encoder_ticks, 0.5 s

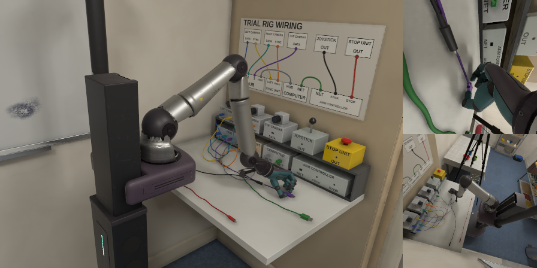R joints 1 63 -14 110 -158 43 132, 543 -204 1, 9 -69 -72, 99 12 1, 16, tips 17 25 106, 18 69 108, 7 43 74, -10 40 66, -21 40 59. Torso joints 724. Base. Camera -447 -806 683, 60 71 -36, 77 -64 4
2060,2764,1889,3295,251,2534,3554,16,17,25,106,18,69,108,7,43,74,-10,40,66,-21,40,59,724,0,0,2048

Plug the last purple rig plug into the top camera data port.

2061,2766,1890,3294,251,2534,3554,8,18,31,106,18,61,107,7,44,74,-10,40,66,-21,40,59,724,0,0,2048
